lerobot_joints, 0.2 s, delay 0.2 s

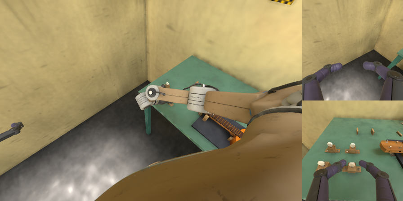R joints 41 12 -62 55 -40 -101 -113, 445 -352 73, 21 -79 -57, -97 -26 0, 31, tips 0 -24 146, 0 24 147. L joints 1 52 -2 126 -38 -37 162, 472 324 287, 85 -23 -48, -26 -96 0, 47, tips 0 32 130, 0 -31 131. Torso joints 678. Base. Head -28 54. Camera 79 -33 686, 51 -28 -81, -47 -88 0
{"right_j1.pos": 41.1, "right_j2.pos": 12.1, "right_j3.pos": -61.9, "right_j4.pos": 55.1, "right_j5.pos": -39.7, "right_j6.pos": -100.7, "right_j7.pos": -112.9, "right_grip.pos": 25, "right_thumb_x.pos": 0.0, "right_thumb_y.pos": -24.2, "right_thumb_z.pos": 146.1, "right_index_x.pos": 0.0, "right_index_y.pos": 23.7, "right_index_z.pos": 146.7, "left_j1.pos": 0.6, "left_j2.pos": 51.9, "left_j3.pos": -1.8, "left_j4.pos": 126.4, "left_j5.pos": -38.3, "left_j6.pos": -37.2, "left_j7.pos": 161.7, "left_grip.pos": 37, "left_thumb_x.pos": 0.0, "left_thumb_y.pos": 32.1, "left_thumb_z.pos": 130.1, "left_index_x.pos": 0.0, "left_index_y.pos": -31.5, "left_index_z.pos": 130.7, "t1.pos": 678.1, "forward.pos": 0.0, "left.pos": 0.0, "turn_left.pos": 0.0, "pan.pos": -28.1, "tilt.pos": 54.2}

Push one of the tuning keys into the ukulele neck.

{"right_j1.pos": 41.8, "right_j2.pos": 11.8, "right_j3.pos": -64.3, "right_j4.pos": 52.3, "right_j5.pos": -38.4, "right_j6.pos": -97.7, "right_j7.pos": -112.4, "right_grip.pos": 25, "right_thumb_x.pos": 0.0, "right_thumb_y.pos": -24.3, "right_thumb_z.pos": 146.1, "right_index_x.pos": 0.0, "right_index_y.pos": 23.8, "right_index_z.pos": 146.7, "left_j1.pos": 0.6, "left_j2.pos": 51.9, "left_j3.pos": -1.8, "left_j4.pos": 126.5, "left_j5.pos": -38.3, "left_j6.pos": -37.2, "left_j7.pos": 161.7, "left_grip.pos": 38, "left_thumb_x.pos": 0.0, "left_thumb_y.pos": 32.7, "left_thumb_z.pos": 131.0, "left_index_x.pos": 0.0, "left_index_y.pos": -31.8, "left_index_z.pos": 130.6, "t1.pos": 678.0, "forward.pos": 0.1, "left.pos": 0.0, "turn_left.pos": 0.0, "pan.pos": -28.1, "tilt.pos": 54.1}
